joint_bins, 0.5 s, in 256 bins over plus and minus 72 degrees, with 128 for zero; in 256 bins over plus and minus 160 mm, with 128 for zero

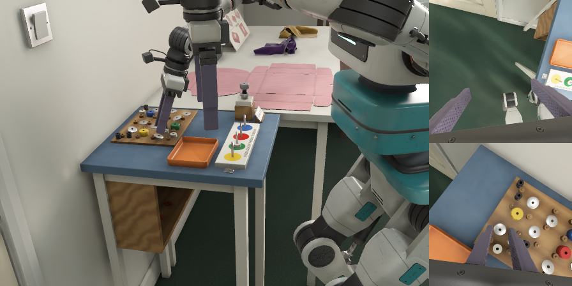R joints 105 42 -121 92 -95 56 -132, 586 -248 48, 33 1 -94, 8 -100 2, 34. L joints 118 33 -98 87 -67 98 -126, 481 166 258, 0 0 -100, 0 -100 0, 128. Torso joints 280. Base. Camera 544 917 561, -9 -89 -45, -99 12 -4

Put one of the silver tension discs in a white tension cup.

123 125 128 122 126 125 127 68 128 128 128 128 128 128 128 255 128 128 128 128
